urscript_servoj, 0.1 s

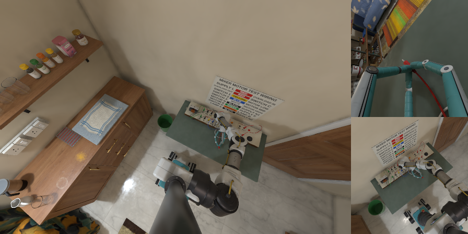R joints 65 14 -106 46 101 -109 16, 434 -249 794, -76 -27 -59, 56 19 -81, 0, tips 0 0 196, 8 3 199, -8 3 199. Torso joints 455. Base. Camera 35 22 1958, 37 20 -91, 46 -89 0
servoj([1.1393, 0.2455, -1.8555, 0.8099, 1.7616, -1.9092, 0.2772])
rq_move(255)
set_thumb([0.000, 0.000, 0.196])
set_index([0.008, 0.003, 0.199])
set_middle([-0.008, 0.003, 0.199])
set_torso([0.455])
set_base([0.000, 0.000, 0.0000])

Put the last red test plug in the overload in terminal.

servoj([1.2511, 0.4355, -1.8293, 1.1117, 1.7873, -1.8422, 0.3467])
rq_move(207)
set_thumb([0.000, 0.018, 0.188])
set_index([-0.022, -0.013, 0.183])
set_middle([0.022, -0.013, 0.183])
set_base([0.000, 0.000, -0.0001])
